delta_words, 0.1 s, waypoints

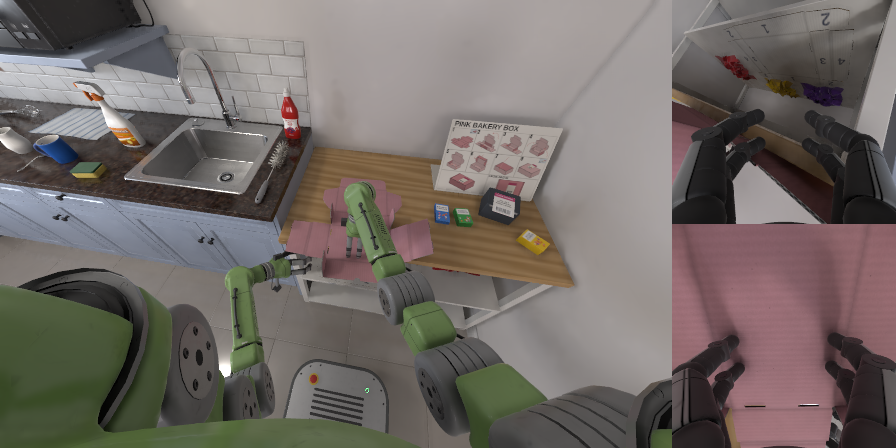R 70 723 463, 0 100 0, -11 0 -99, 99, tips 19 -58 147, 18 57 147, -18 58 147, -18 -57 147. L -124 774 419, 66 50 56, -75 37 55, 44, tips 19 30 146, 18 -30 147, -18 -30 147, -18 30 146. Base. Camera 1540, 0 80 61, 100 0 0

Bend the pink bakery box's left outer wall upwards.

R right 1 down 11 near 3 tipaway 0 open 1t500501500i500501500m500500500r500500501 L right 4 up 25 away 1 tipnear 1 open 1t500500501i500500500m500500500r500500500 B500500500
